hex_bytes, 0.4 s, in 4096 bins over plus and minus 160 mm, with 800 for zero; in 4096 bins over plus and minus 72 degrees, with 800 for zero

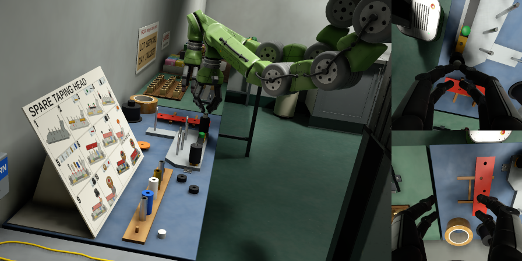R 27 396 1540, 1 100 0, -12 0 -99, 77, tips 18 -46 147, 18 47 147, -18 46 147, -18 -46 147. L 90 419 1352, 0 100 0, -99 0 -15, 8, tips 19 12 147, 18 -12 147, -18 -13 147, -18 13 147. Base. Camera 525, 5 35 93, 99 -13 0

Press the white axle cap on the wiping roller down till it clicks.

80080080080080080064D8008008008008008008008008008008008007FE802824800800800FFF7F47D77F480082C7F58008377F58007D47F5800800800
